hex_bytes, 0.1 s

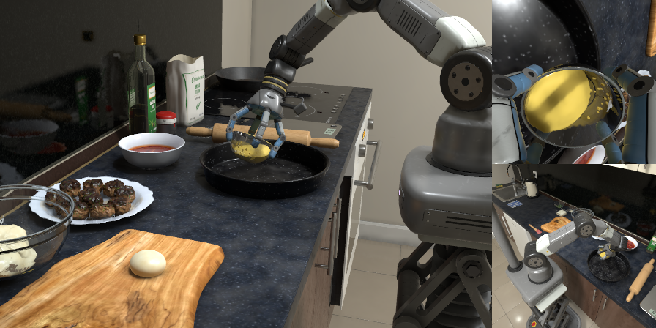R 21 413 1284, -35 83 -44, -92 -40 -2, 87, tips 0 -51 123, 48 0 123, 0 49 123, -50 0 123. Camera 510, 1 34 94, 100 -2 0

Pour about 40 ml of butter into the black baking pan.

7F97FE8017A68527FC6E8800800800800800800800800800800800800
